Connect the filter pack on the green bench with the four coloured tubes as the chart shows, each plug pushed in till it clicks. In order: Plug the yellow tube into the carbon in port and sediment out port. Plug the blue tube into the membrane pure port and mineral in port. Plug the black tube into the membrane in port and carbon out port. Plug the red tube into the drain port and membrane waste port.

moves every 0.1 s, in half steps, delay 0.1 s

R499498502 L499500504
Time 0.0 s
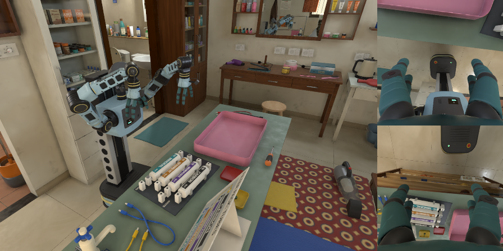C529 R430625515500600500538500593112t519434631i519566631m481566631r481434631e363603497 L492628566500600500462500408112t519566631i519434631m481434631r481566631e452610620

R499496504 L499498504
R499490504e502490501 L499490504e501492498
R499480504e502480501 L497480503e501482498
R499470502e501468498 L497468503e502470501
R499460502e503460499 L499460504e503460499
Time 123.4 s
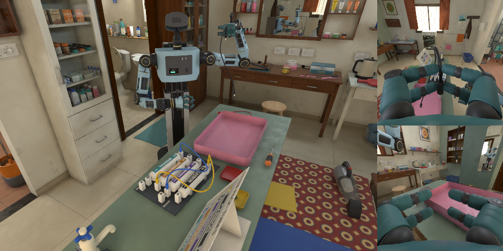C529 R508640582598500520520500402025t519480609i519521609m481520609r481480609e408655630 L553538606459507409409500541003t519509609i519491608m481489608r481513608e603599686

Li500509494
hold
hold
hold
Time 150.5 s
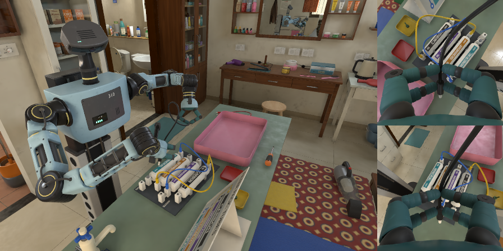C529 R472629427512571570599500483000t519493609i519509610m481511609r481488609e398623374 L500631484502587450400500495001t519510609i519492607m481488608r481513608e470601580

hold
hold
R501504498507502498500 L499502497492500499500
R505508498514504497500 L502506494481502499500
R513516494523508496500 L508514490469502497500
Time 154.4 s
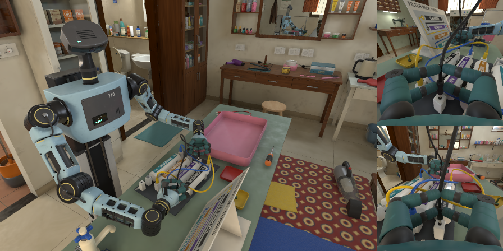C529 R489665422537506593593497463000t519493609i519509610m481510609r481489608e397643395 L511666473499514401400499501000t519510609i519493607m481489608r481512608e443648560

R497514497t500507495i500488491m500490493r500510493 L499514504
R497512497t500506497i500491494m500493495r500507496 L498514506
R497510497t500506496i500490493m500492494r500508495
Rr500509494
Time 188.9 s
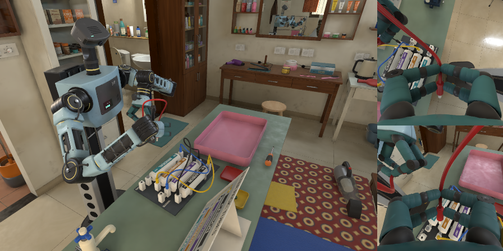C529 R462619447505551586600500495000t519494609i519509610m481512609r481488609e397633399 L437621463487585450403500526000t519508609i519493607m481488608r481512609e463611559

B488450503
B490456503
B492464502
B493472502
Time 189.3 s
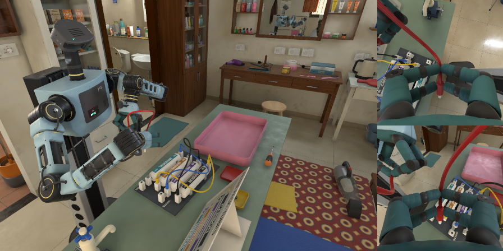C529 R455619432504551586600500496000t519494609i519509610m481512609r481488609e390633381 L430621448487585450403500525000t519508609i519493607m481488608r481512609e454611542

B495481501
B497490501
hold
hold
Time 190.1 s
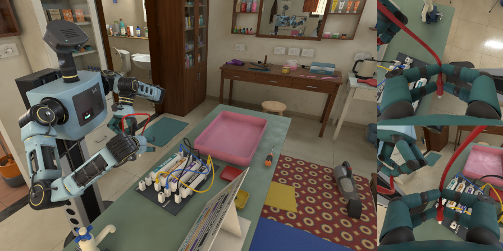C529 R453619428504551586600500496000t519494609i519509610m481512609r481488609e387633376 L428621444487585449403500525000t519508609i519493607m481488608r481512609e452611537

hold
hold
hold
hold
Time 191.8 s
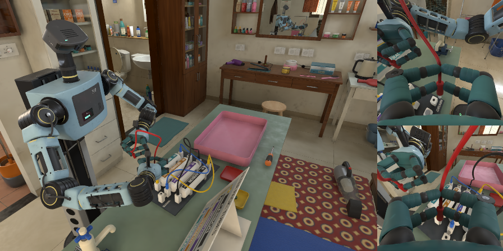C529 R467643425504519598600500496000t519493609i519509610m481512609r481488609e391642388 L441643433484529406401500517000t519508609i519493607m481488608r481512609e428643558

R515580499513502500500 L519584494467490503500
R506560500507502498500 L510562497478492502500
R502534501 L503536499
hold
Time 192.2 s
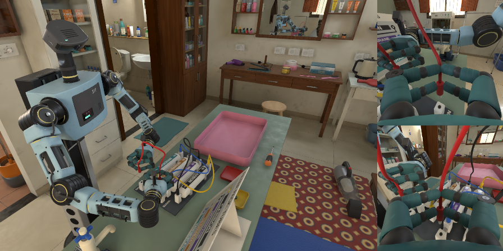C529 R469656425504511599600500496000t519493609i519509610m481512609r481488609e394642392 L444656432487510401401500513000t519508609i519493607m481488608r481512609e417651555

hold
hold
hold
hold
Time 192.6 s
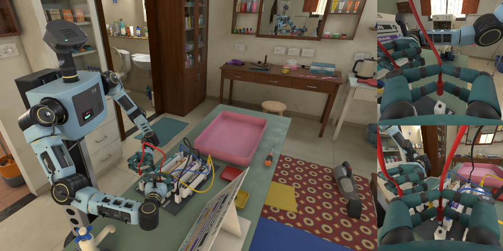C529 R470657425505511599600500495000t519493609i519509611m481512609r481488609e394642392 L444657432488509401401500512000t519508609i519493607m481488608r481512609e416651555

hold
R498498499
hold
hold
hold
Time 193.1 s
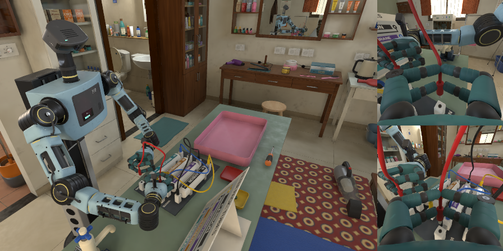C529 R470657424505511599600500495000t519494609i519509611m481512609r481488609e394642392 L444657432488509401401500512000t519508609i519493607m481488608r481512609e416651555

R497510501501498498500t500508494i500487489m500488492r500511492 L497512503t500492494i500509494m500511493r500489492
R496522499500498494500t500511491i500482484m500484487r500516487 L497526503499500502500t500490491i500513490m500515488r500485488
R496532500 L497534503t500489491i500513489r500484487
R496532500 L499534502i500513489m500515488
R497528501 L497528501
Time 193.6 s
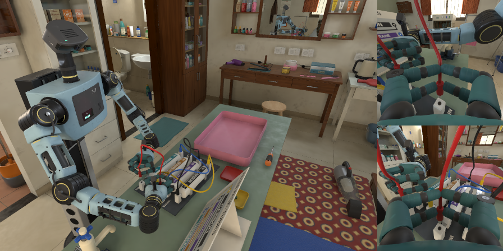C529 R469662424504511599600497496000t519494609i519509610m481511609r481488609e395642393 L444662432488509401401499512000t519507609i519494607m481489608r481512608e414653553

R497522501 L499522502
R497518501 L499518504
R497516501 L499516504
R499514497 L499516504
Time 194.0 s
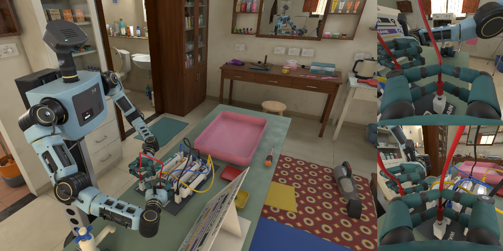C529 R469666424504511599600497496000t519494609i519509610m481511609r481488609e396642393 L444666432488509401401499512000t519507609i519494607m481489608r481511608e412654552

R499512497 L499514504
hold
R498506499 L499506504
hold
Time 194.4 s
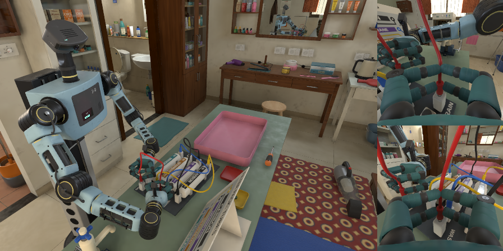C529 R469667424504511599600497496000t519494609i519509610m481511609r481488609e397641394 L444668432488509401401499512000t519507609i519494607m481488608r481511608e411654552

R498502499
hold
hold
hold
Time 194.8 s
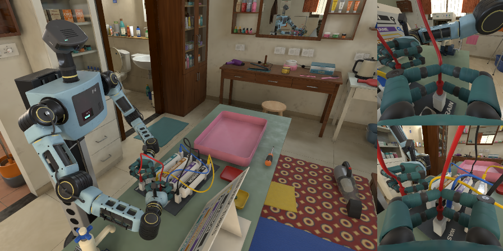C529 R469668423504511599600497496000t519494609i519509610m481511609r481488609e397641394 L444668432488509401401499512000t519507609i519494607m481489608r481511608e411654552

R498506499 L499508502
R498514499 L499514502
R497518501 L499518502
R497520501 L499520502
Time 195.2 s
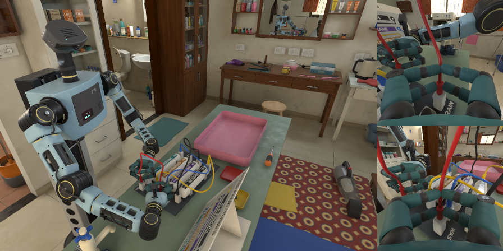C529 R469669423504511599600496496000t519494609i519509610m481511609r481488609e398641394 L444669432488508401401500512000t519507609i519494607m481488608r481511608e411654551

R498520499 L499522502
R498520499 L500520500
Rt500511491
R497514501
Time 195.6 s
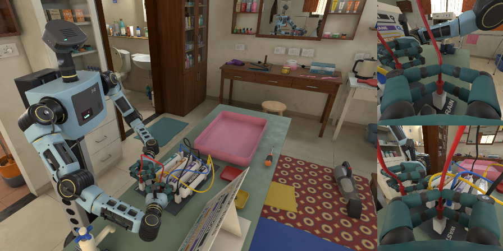C529 R469670423504512599600496496000t519494609i519509610m481511608r481488609e399640394 L444670433488509401401500512000t519507609i519494607m481488608r481511608e411655551

hold
hold
R497504501 L499504502
R497496501 L499498502
R497496501 L499496502
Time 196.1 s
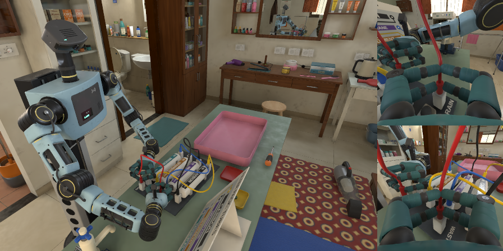C529 R469670423504512599600497496000t519494609i519509610m481511608r481488609e398641394 L444670433488509401401499512000t519507609i519494606m481488608r481511608e411655551

R497496501 Li500513490
R497498501t500505494i500489489m500490491r500511491 L497498501t500495494i500507494m500510492r500490491
Rt500495498i500501495m500500497r500500497 L497500501t500505498i500496500m500500498r500500497
R497500501t500487500i500510498m500508500r500493500 Lt500512500i500487502m500493501r500508500
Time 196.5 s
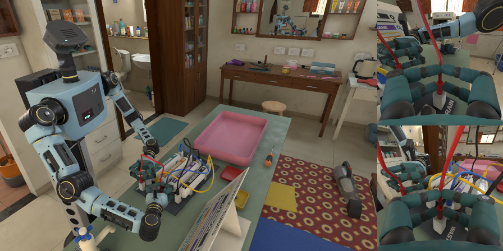C529 R469670423504511599600497496000t519492608i519509609m481512608r481488609e398641394 L444669433488509401401499512000t519509608i519494606m481488608r481512608e411655552

Rt500487501i500512500m500509501r500492500 Lt500512501i500485503m500492501r500509501
Rt500490502i500512501m500509501r500492501 Li500486503m500492501r500508501
Rt500496501i500505501m500504501r500496501 L499500502i500494502m500496501r500503501
Rt500499500r500499500 Lt500501500i500499501m500499500
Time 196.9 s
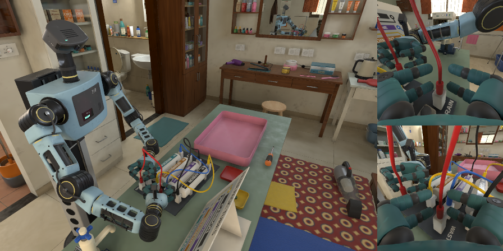C529 R469670423504511599600497496026t519479609i519521609m481521609r481480609e398641394 L444670432488509401401499512026t519521609i519479609m481480609r481520609e410655552

Rt500501500i500499500 Lt500499500i500501500
Rm500499500 Lt500499500
hold
hold
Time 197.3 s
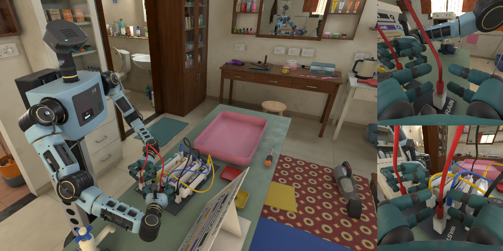C529 R469670423504511599600497496024t519480609i519520609m481520609r481480609e398641394 L444670433488509401401499512025t519520609i519479609m481480609r481520609e410655552

R497490486 L500490517e507494515
R497478469 L502480535
R497464450499500502500 L503464555
R497450439 L504450563
R497426445500500504500 L504426557
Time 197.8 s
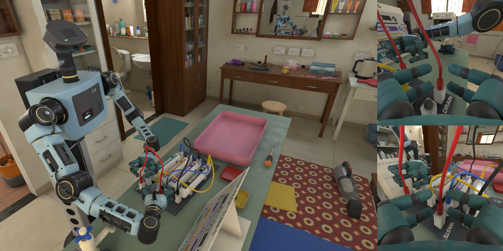C529 R469666417504511599600498496024t519480609i519520609m481520609r481480609e399638391 L445666439488509401401499512025t519520609i519479609m481480609r481520609e411652560

R496404460 L503406544498502499500
R496390471e486486469 L501390532
R496386475e487478461 L500386528
R498394478e492472463 L500394523
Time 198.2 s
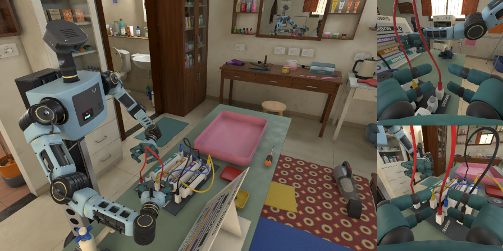C529 R469649409504512599600499496024t519480609i519520609m481520609r481480609e396635385 L446649446488509401401499512025t519520609i519480609m481480609r481520609e416646569

R496406482502500501500 L500406522498500499500
R497426486 L500426517
R497446490 L498446512e520476514
R498468495502500501500 L497468507
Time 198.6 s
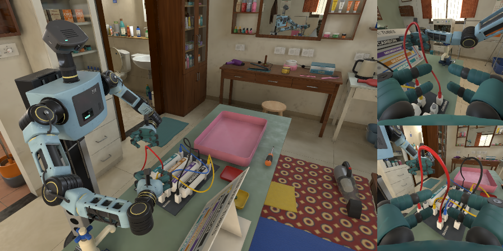C529 R469634406504512599600500496024t519480609i519520609m481520609r481480609e396631381 L446634450488509401401500512025t519520609i519480609m481480609r481520609e421641573

R498484499
hold
hold
hold
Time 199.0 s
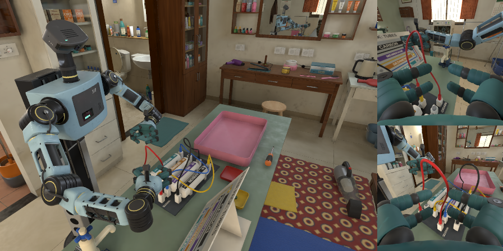C529 R469631405504511599600500496024t519480609i519520609m481520609r481480609e396631380 L446631450488509401401500512025t519520609i519480609m481480609r481520609e422640574

hold
hold
hold
hold
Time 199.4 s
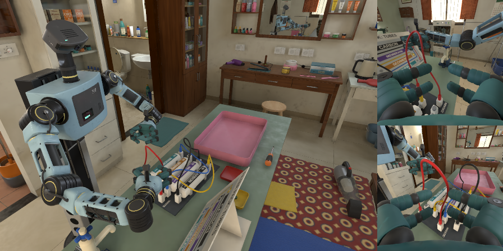C529 R469631405504511599600500496024t519480609i519520609m481520609r481480609e396631380 L446631450488509401401500512025t519520609i519480609m481480609r481520609e422640574

hold
hold
hold
hold
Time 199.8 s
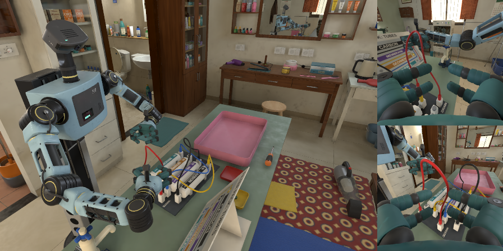C529 R469631405504511599600500496024t519480609i519520609m481520609r481480609e396631380 L446631450488509401401500512025t519520609i519480609m481480609r481520609e422640574

done
